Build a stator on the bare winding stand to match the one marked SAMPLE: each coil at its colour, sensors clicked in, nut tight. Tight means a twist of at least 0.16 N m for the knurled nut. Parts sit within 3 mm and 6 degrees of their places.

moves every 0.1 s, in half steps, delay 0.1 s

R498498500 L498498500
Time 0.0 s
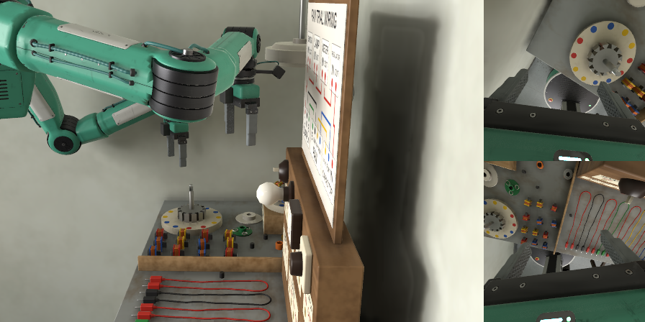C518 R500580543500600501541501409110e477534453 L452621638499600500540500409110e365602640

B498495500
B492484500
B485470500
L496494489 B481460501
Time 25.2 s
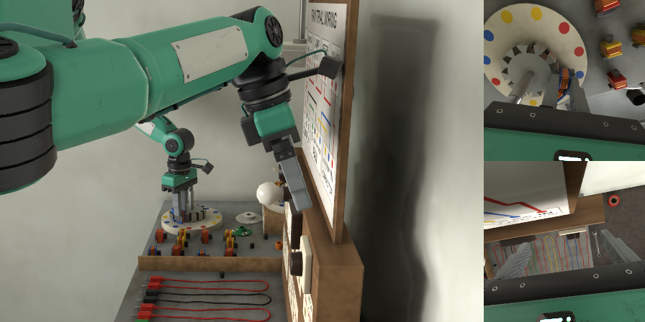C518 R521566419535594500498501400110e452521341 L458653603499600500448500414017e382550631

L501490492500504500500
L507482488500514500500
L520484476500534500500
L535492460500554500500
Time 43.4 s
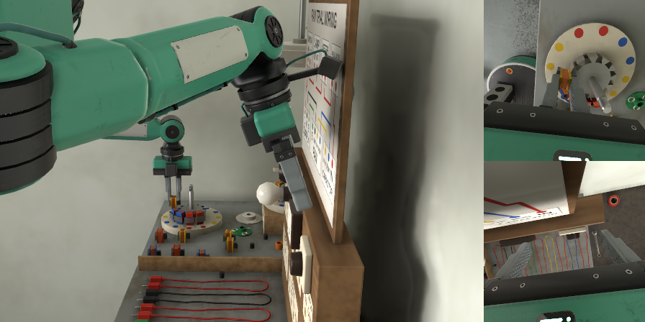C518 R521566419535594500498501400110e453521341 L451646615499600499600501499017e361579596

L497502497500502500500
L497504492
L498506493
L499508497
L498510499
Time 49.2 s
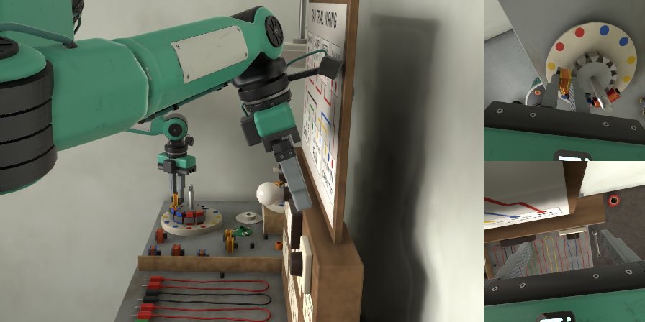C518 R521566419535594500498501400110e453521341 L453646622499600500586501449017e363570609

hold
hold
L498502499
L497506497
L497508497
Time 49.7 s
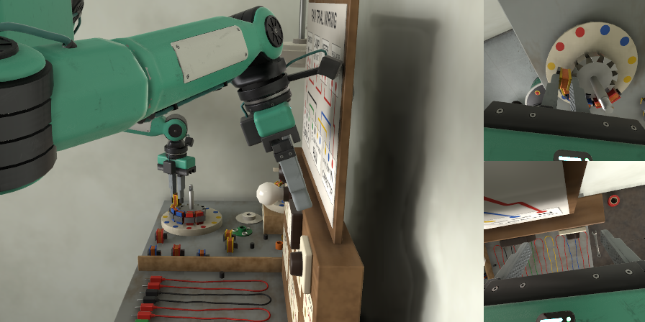C518 R521566419535594500498501400110e452521341 L453647622499600500586501449017e363570609

L497508497
L498508499
L498508499
L499510497
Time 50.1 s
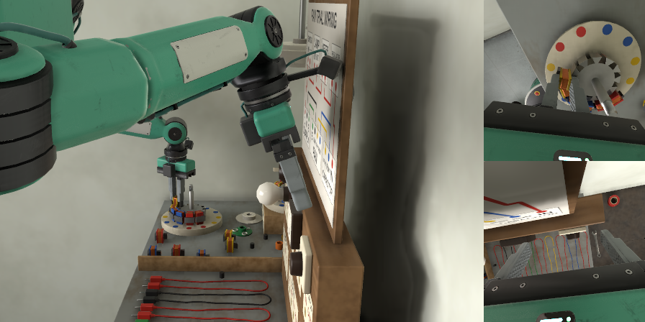C518 R521566419535594500498501400110e452521341 L453649621499600500586501449017e364571608

L499510497
L498510499499500497500
L498508499
L498506499
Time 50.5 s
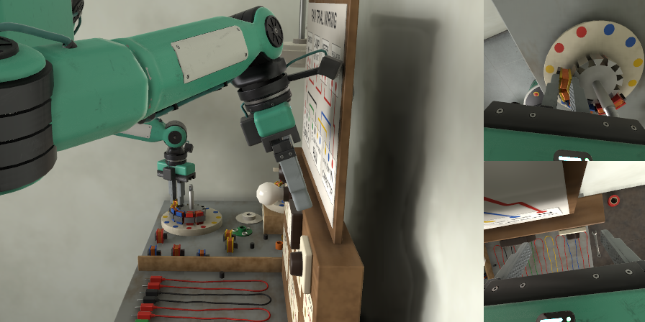C518 R521566419535594500498501400110e453521341 L453652621499600499586500449017e364572608

L498504499
L498500499
hold
hold
L498498499500500500510
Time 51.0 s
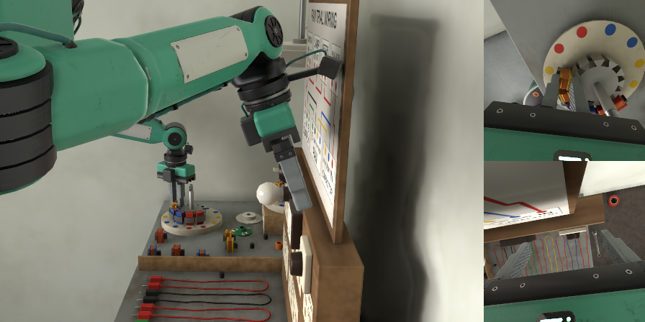C518 R521566419535594500498501400110e453521341 L453653621500600499586500449017e364572607

L499496497500500500508
L497486492500498500500
L495476481500494500500
L490476453500484500500
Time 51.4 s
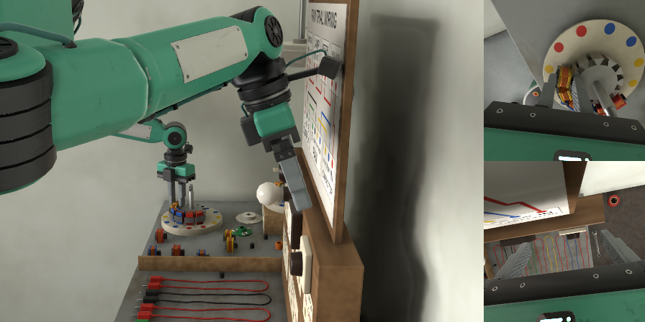C518 R521566419535594500498501400110e453521341 L453652620499600499586500450025e364572607

L484480425500472500500
L479488398500462500500
L476496384500458500500
L477504386500460500500e477536420
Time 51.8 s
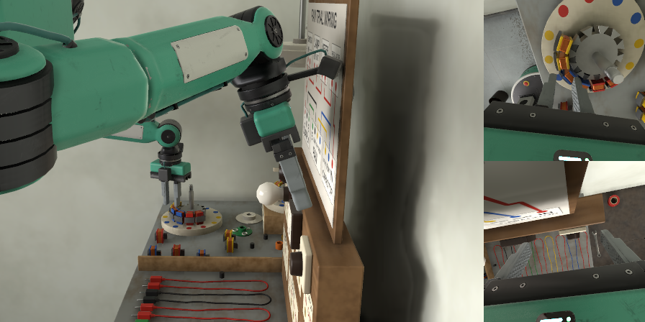C518 R521566419535594500498501400110e453521341 L450648605499600499595500468025e358576598

L481508400500464500500e482532424
L487516428498474499500e490526438
L491522456498484499500e496518460
L495516481500492500500e501508481
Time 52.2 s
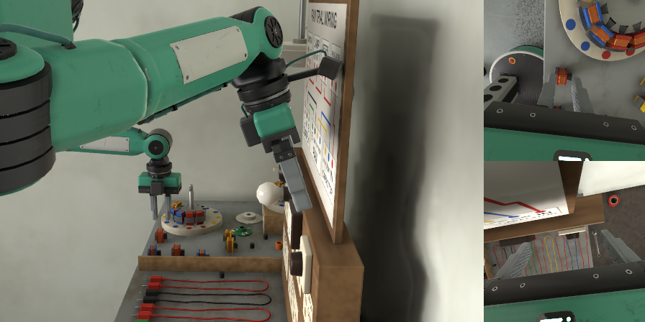C518 R521566418535594500498501400110e453521341 L446650584500600499600500494025e353583582

hold
hold
hold
hold
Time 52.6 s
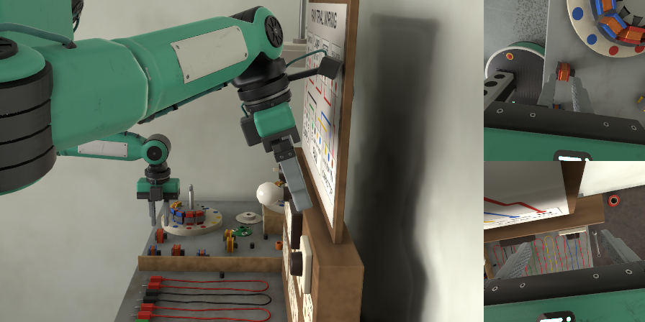C518 R521566419535594500498501400110e453521341 L446652581499600500600501497025e353584579

hold
hold
L497500501
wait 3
L498506499499498502500
L498514499499496502500
L498520499500496500500
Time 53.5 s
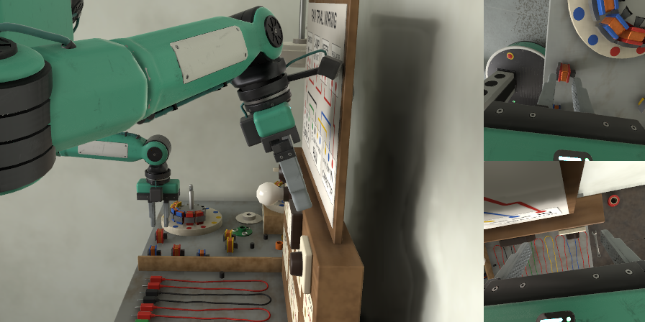C518 R521566419535594500498501400110e453521341 L446653581499600499600501498025e353584579

L497522501
L497518501
L497514501
L497508501
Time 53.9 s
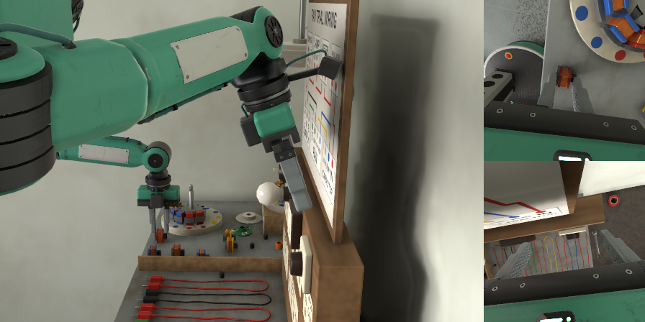C518 R521566419535594500498501400110e453521341 L446657581499600499600501499025e354585578

L498502499500500500482
L498500499
hold
hold
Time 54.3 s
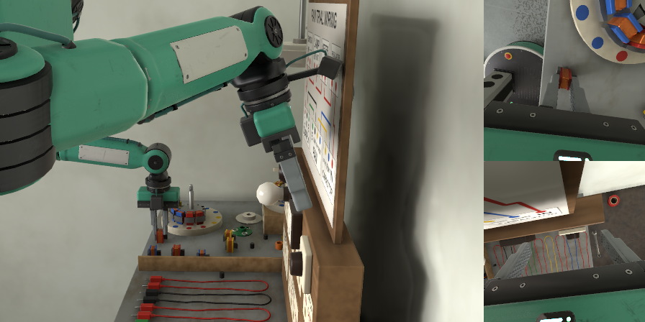C518 R521566419535594500498501400110e453521341 L446658581499600499600501499017e354585577

L499498502
L500486506500504500500
L502468518500510500500
L504442545500528500500
L510424575500548500500
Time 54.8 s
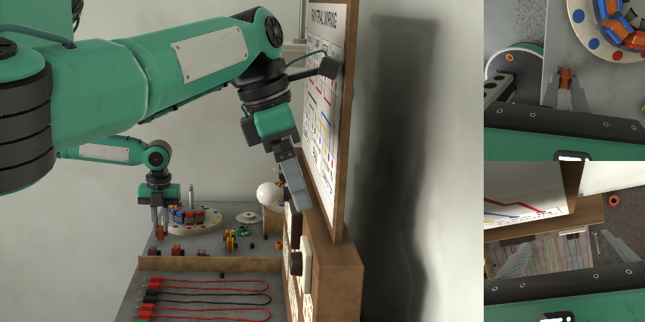C518 R521566419535594500498501400110e453521341 L446655583499600499600501496017e354584580

L518428603498566499500
L525446623498580499500
L532470628500584500500
L536490619500578500500
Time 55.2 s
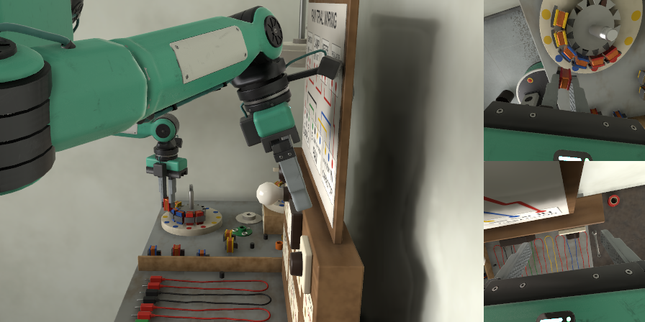C518 R521566419535594500498501400110e453521341 L450641604499600499587500450017e358571605

L536506591500564500500
L530520561503546499500
L516528532503526499500
L505528510
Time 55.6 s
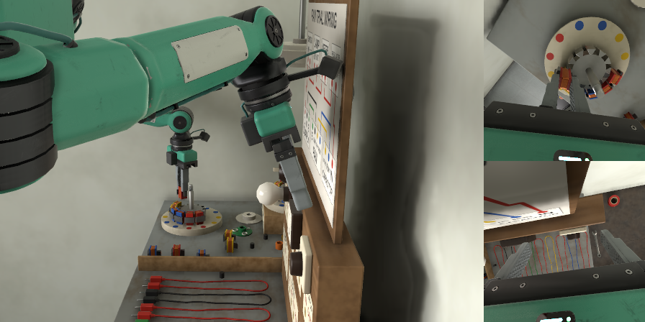C518 R522566419535594500498501400110e452521341 L458642625499600499553500415017e369561620

L498516499500502500500
hold
hold
hold
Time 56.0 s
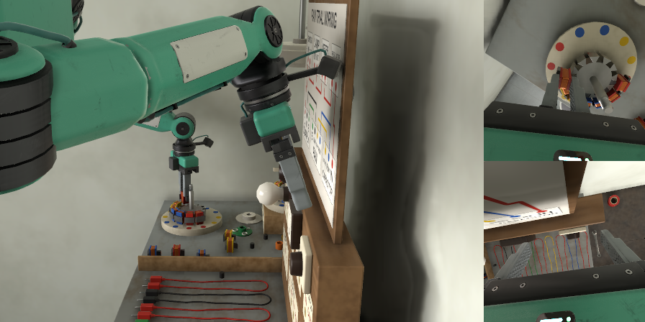C518 R521566419535594500498501400110e452521341 L458646627499600499549500413017e371562620

hold
hold
L497496497
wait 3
L498500499
L496504499501500498500
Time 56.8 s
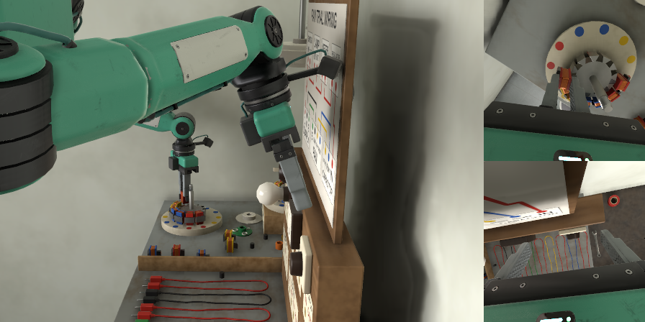C518 R521566419535594500498501400110e452521341 L458646626499600499549500413017e370562620

L494506498
L494508498
L496510499
L499508497
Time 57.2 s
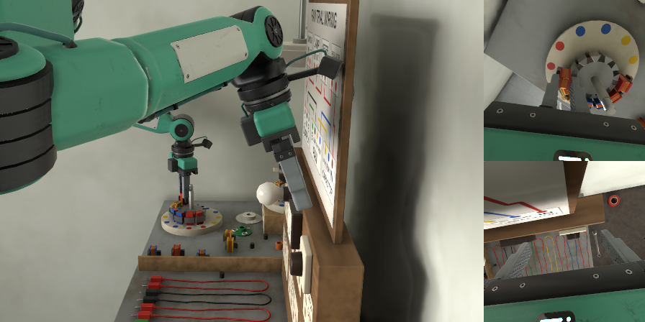C518 R521566419535594500498501400110e452521341 L458648626499600500549500413017e370562619

L499508497
L498510499
L498510499
L498508499
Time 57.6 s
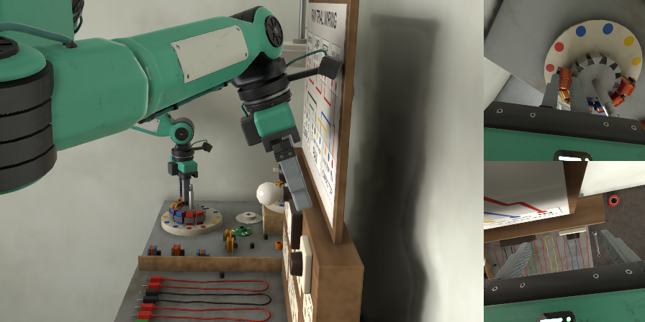C518 R521566419535594500498501400110e452521341 L458651626499600499549500413017e370564618

L498506499
L498504499
L498502499
hold
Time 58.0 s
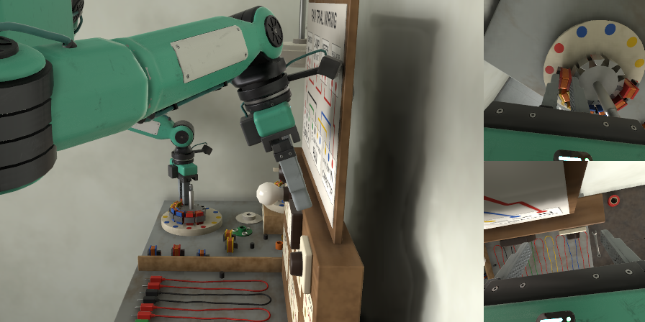C518 R521566419535594500498501400110e452521341 L458653626499600499549500413017e371564618

hold
L498496499500500500510
L498498499500500500508
L499496497
L493484491501498498500
L486472482501492498500
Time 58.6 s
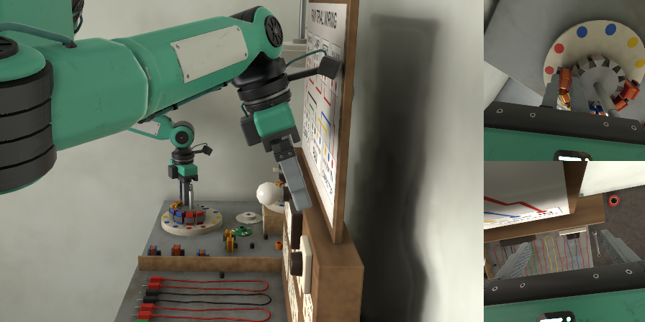C518 R521566419535594500498501400110e452521341 L458653626499600499549500413017e371565618

L475474454500478500500
L469482424500466500500
L472492395500454500500
L484496376500448500500
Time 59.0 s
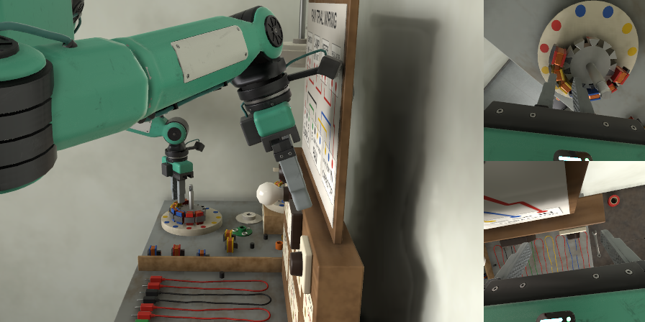C518 R521566419535594500498501400110e452521341 L453648616500600500562500422025e364565614

L497498368500444500500
L508500368500444500500
L519500368498444499500
L524500372498444499500e525566396
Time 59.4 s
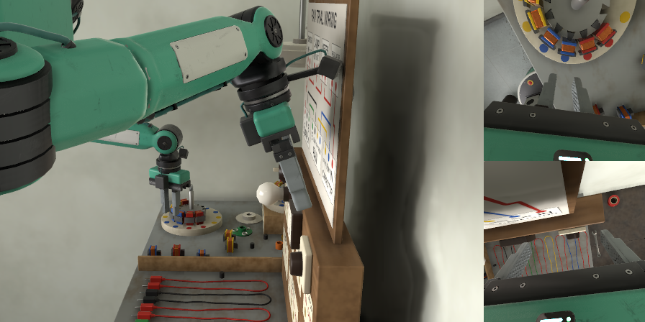C518 R521566419535594500498501400110e453521341 L452648588499600500588501453025e360579595

L526502382500448500500e531556398
L527508397500454500500
L521516424498468499500
L511522455498480499500
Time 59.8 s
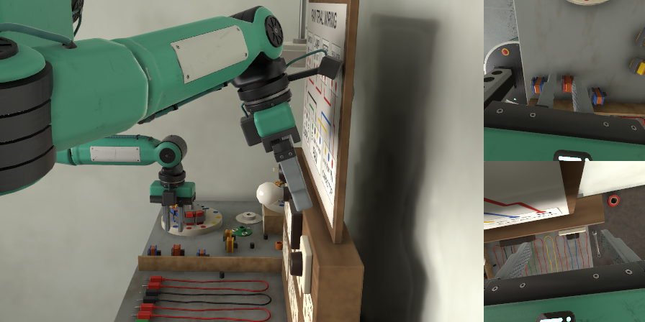C518 R521566418535594500498501400110e453521341 L459648562499600500600501491025e365592572

L503516480500490500500
hold
hold
hold
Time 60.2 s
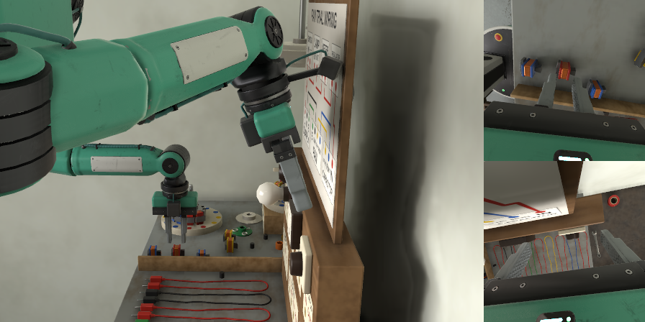C518 R521566418535594500498501400110e452521341 L460652555499600500600501501025e367594565

hold
hold
L499500504
L498500506
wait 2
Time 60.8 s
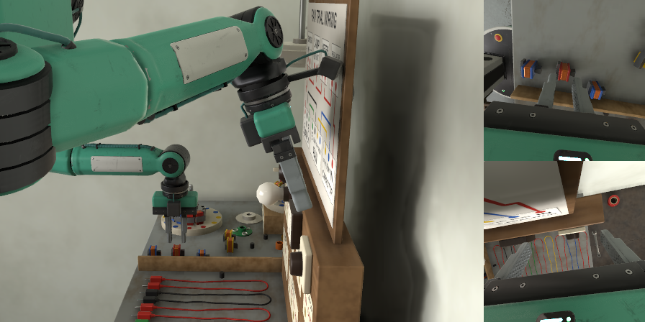C518 R521566418535594500498501400110e452521341 L460652556499600500600501500025e367594565

hold
L498506499
L497514501
L497520501
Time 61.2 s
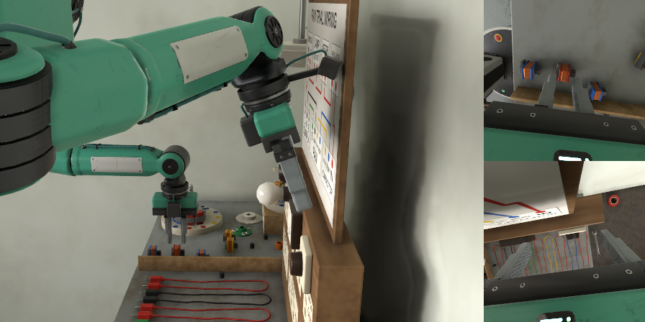C518 R521566418535594500498501400110e452521341 L460653556499600500600501500025e367594565

L499520502
L500518500
L498514499
L497508501
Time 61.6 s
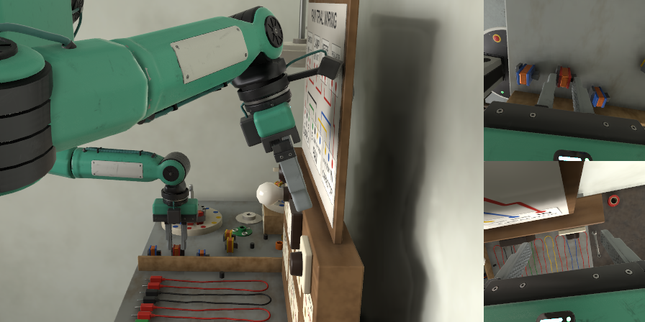C518 R521566418535594500498501400110e452521341 L460657556499600500600501500025e367594564

L497504501500500500482
hold
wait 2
L499500502
L498490506498502499500
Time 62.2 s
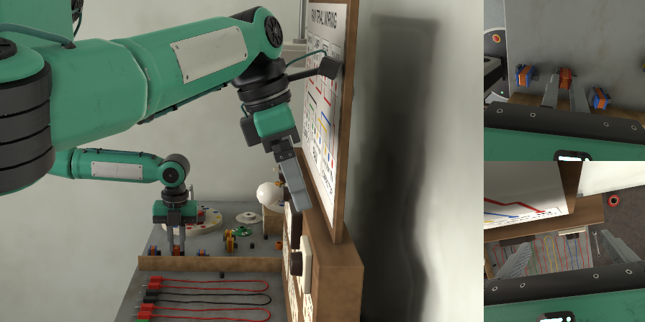C518 R521566418535594500498501400110e452521341 L460658556499600500600501500017e367595564

L495474513500506500500
L489450534500520500500e493486551
L482430557500534500500e489472584
L475428587500550500500
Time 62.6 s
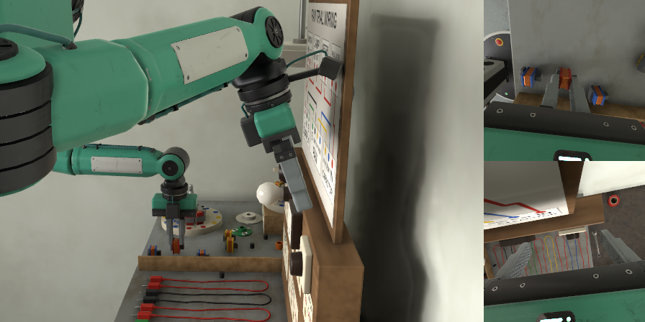C518 R521566418535594500498501400110e453521341 L459652560499600500600501493017e366593569

L473440608499562502500
L474462618499570502500
L477482620500570500500
L483494622500570500500
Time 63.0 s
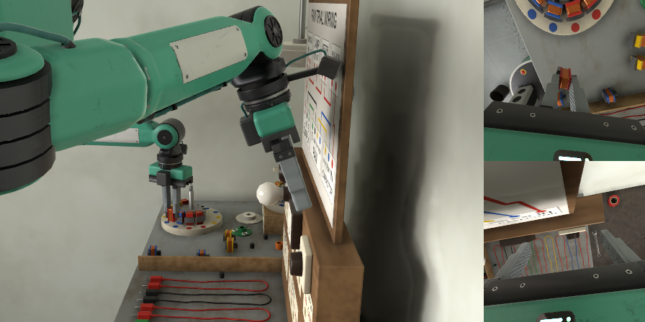C518 R521566419535594500498501400110e452521341 L454640582499600500587501450017e362580595

L488496620500570500500
L498498621500570500500
L512498618500568500500
L535498604500566500500
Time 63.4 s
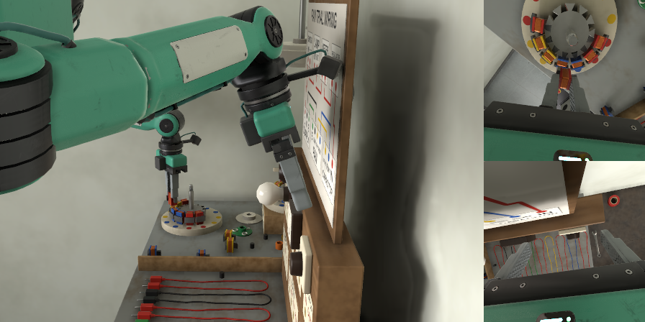C518 R521566419535594500498501400110e452521341 L452639609499600499549500413017e362561617

L553500585503562499500
L555512551503548499500
L545524522500532500500
L524526505500516500500
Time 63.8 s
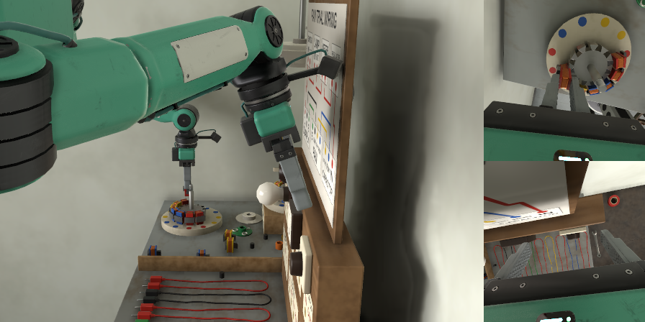C518 R522566419535594500498501400110e452521341 L462641628499600500506500400017e375552628

L505522498501506498500
L497514497
hold
hold
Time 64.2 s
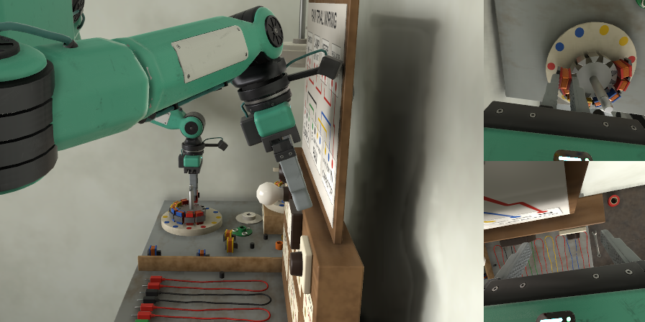C518 R521566419535594500498501400110e452521341 L466646628499600500498500400017e379555627

hold
hold
hold
L497496497
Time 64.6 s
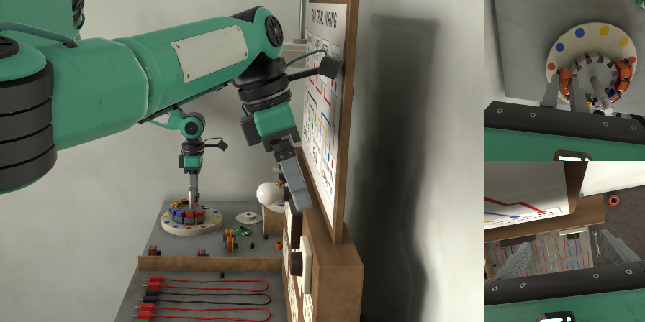C518 R521566419535594500498501400110e452521341 L466646628499600500498500400017e379556627

hold
L499496497
hold
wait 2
L494500500
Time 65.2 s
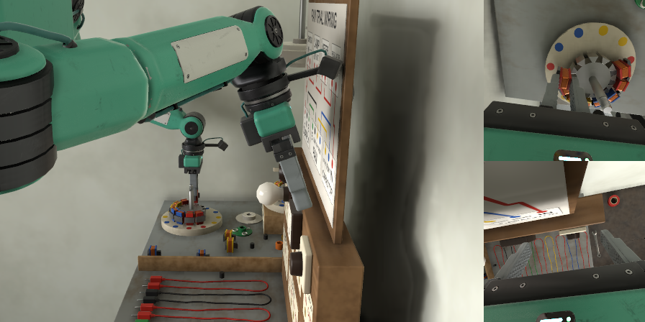C518 R521566419535594500498501400110e452521341 L466646628499600500498500400017e379556627

L491504501
L492506499
L496508499
L499510497
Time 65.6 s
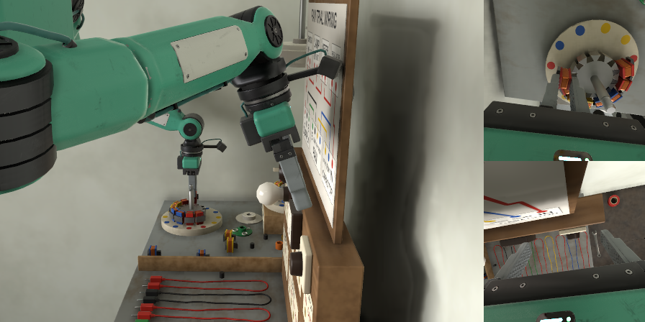C518 R521566419535594500498501400110e452521341 L465648628499600500499500400017e379556626

L499508497
L498508499
L498508499
L496508499
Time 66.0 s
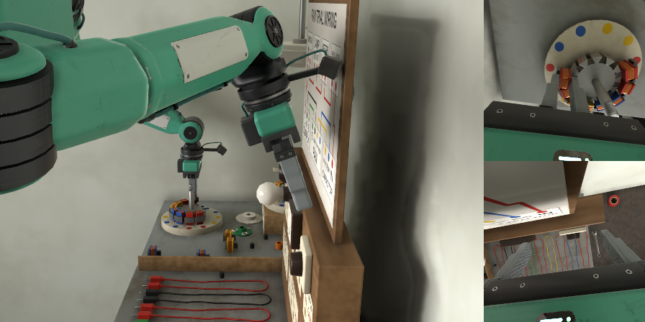C518 R521566419535594500498501400110e452521341 L465650628499600499498499400017e379557626

L498508499503500499500
L498508499
L499504497
hold
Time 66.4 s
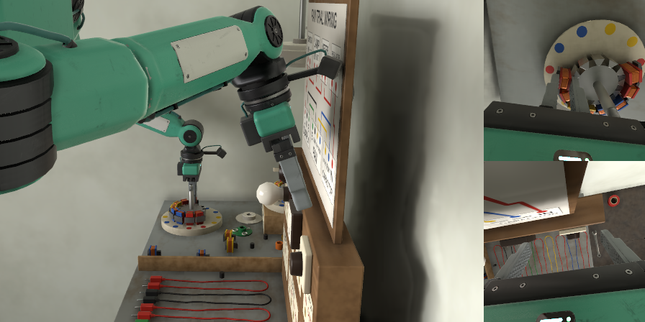C518 R521566419535594500498501400110e452521341 L465652628499600500498500400017e379558625

L498498499
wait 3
L498498499500500500510
L498498499500500500508
hold
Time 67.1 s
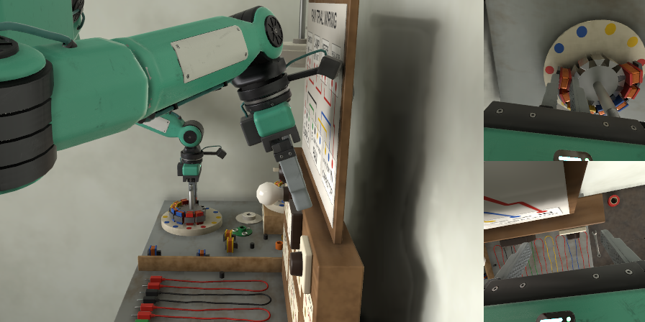C518 R521566419535594500498501400110e452521341 L465653628499600500498500400025e380559625

hold
L494494498500498500500
L488482498500494500500
L476474491500486500500
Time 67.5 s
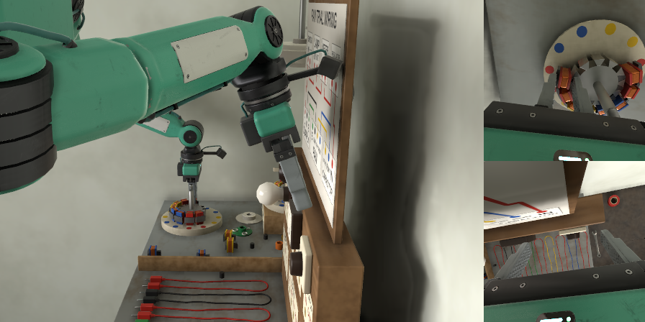C518 R521566419535594500498501400110e452521341 L465652628499600500499500400025e379558625

L457476473500470500500
L444482446500454500500
L445490414500440500500
L452496391500432500500
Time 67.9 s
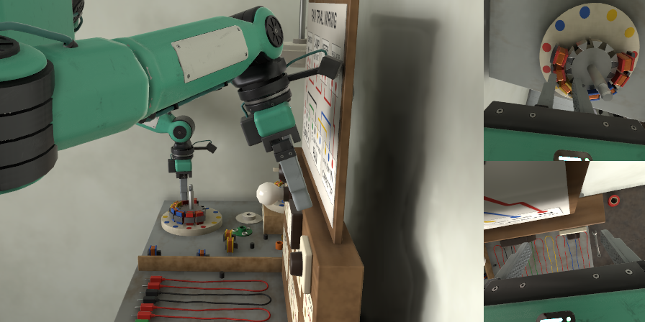C518 R521566419535594500498501400110e452521341 L456648622499600500521501402025e370557623

L464500381500428500500
L473500376500428500500
L480500374500428500500
L484498376500428500500
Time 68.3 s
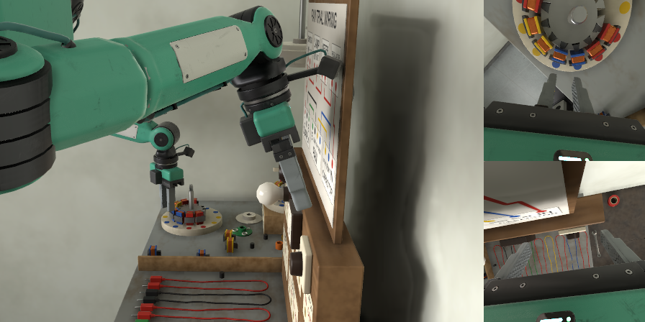C518 R521566419535594500498501400110e452521341 L448648597499600501568501427025e358570607

L488498375498428499500
L490502381498430499500
L492508392500436500500
L496512411500448500500
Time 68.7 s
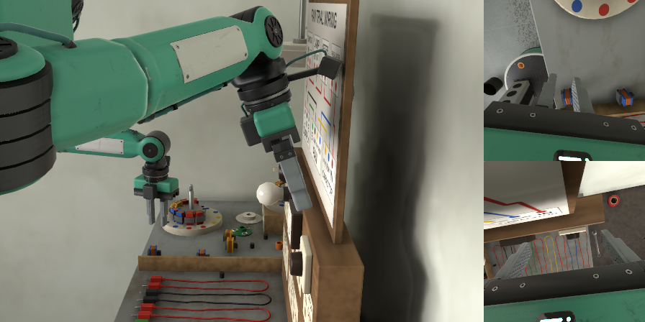C518 R521566419535594500498501400110e453521341 L445648570499600500596501473025e353584579

L496518438500464500500
L496520466500480500500
L498512489
L498504499
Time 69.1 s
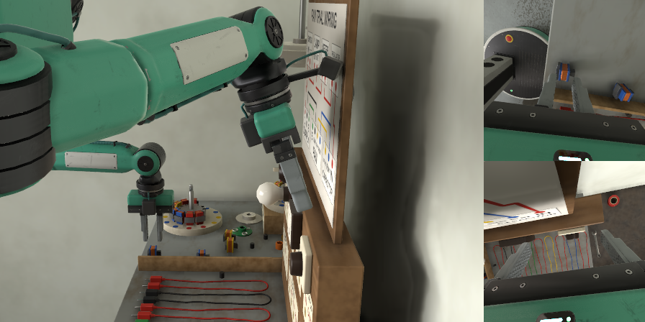C518 R521566418535594500498501400110e453521341 L445651555499600500600501502025e352589561

L499500504500500500500
hold
L497502501
L497510501500498500500
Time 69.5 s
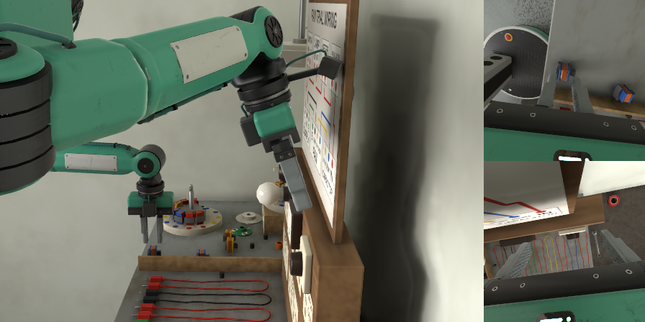C518 R521566419535594500498501400110e453521341 L445652554498600500600502503025e352589560

L497516503
L499520502499498497500
L499520502
L497518501500500500500
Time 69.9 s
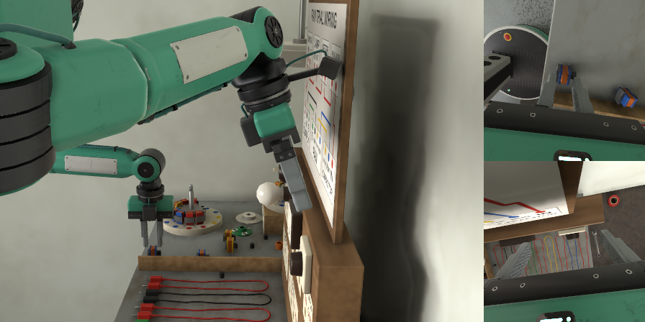C518 R521566418535594500498501400110e453521341 L445655555499600500600501504025e352589559

L497512501
L498508499
L500504500500500500482
hold
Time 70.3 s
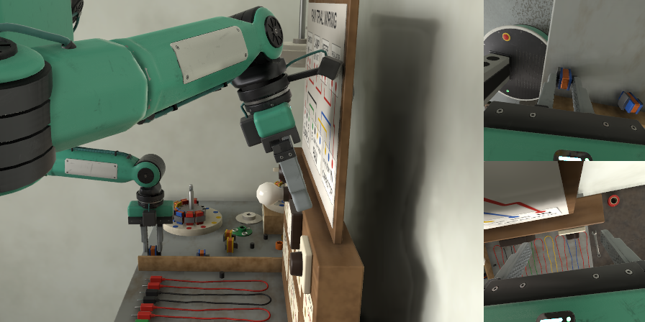C518 R521566418535594500498501400110e453521341 L445658555499600500600501504025e352589559

hold
hold
L499496502
L502484507500504500500
L510464519500516500500
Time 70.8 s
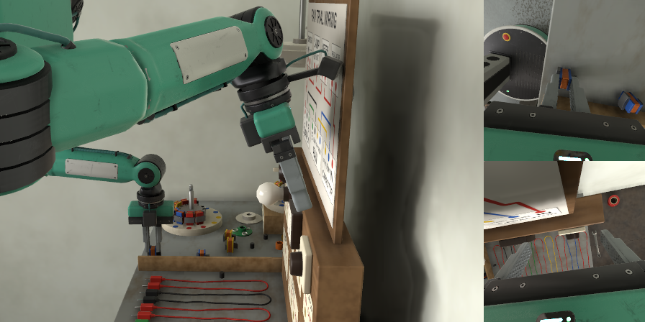C518 R521566418535594500498501400110e453521341 L445658555499600500600501504017e353590559

L525440540500536500500e526496577
L543430562498558499500
L557440586498578499500
L565458602500590500500
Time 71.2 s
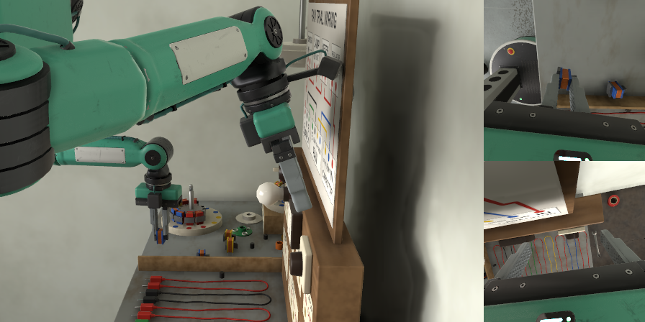C518 R521566418535594500498501400110e452521341 L451647563499600500597501477017e358588574

L567478609500596500500
L563492610500598500500
L559496613500598500500
L554496615500596500500
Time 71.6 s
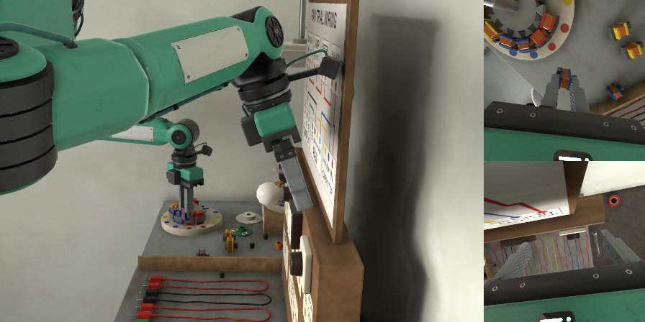C518 R522566419535594500498501400110e453521341 L466641586499600500558500419017e374578605

L544496618500598500500
L530498617501594498500
L507504610501588498500
L485514589500574500500
